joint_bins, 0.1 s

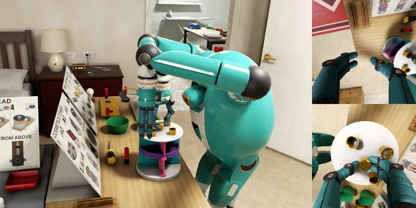R joints 122 14 -80 84 -72 83 -105, 346 161 1011, -1 1 -100, 94 34 -1, 23, tips 0 -20 145, 12 19 147, -12 20 147. L joints 111 91 -82 96 -70 97 -74, 452 387 1100, 0 -1 -100, -23 -97 1, 29, tips 0 24 146, 12 -23 147, -12 -23 147. Torso joints 462. Base. Camera 627 1212 1524, -22 -90 -37, -97 23 3

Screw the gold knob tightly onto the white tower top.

128 128 128 128 128 128 130 10 128 132 125 128 124 126 128 124 126 128 128 128 128 128 128 128 59 128 128 128 128 128 128 128 128 128 128 128 128 128
